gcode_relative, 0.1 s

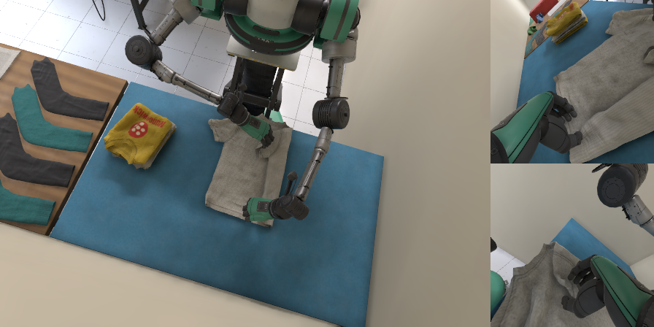R 348 75 37, 1 15 -99, 5 99 15, 32, tips 15 23 124, 21 70 125, 4 70 125, -13 71 122, -28 72 109. L 624 137 36, -1 13 -99, -4 99 13, 28, tips 15 -25 124, 21 -68 125, 4 -68 125, -13 -68 121, -28 -71 109. Base. Camera 854 52 1031, -36 0 -93, -25 96 9

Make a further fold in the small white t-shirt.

T1 G91 G1 X-0.4 Y-4.0 Z-0.2 A-0.8 B0.1 C0.0 S31.7
T2 G91 G1 X-0.1 Y-3.6 Z-0.3 A-0.8 B0.0 C0.0 S27.7
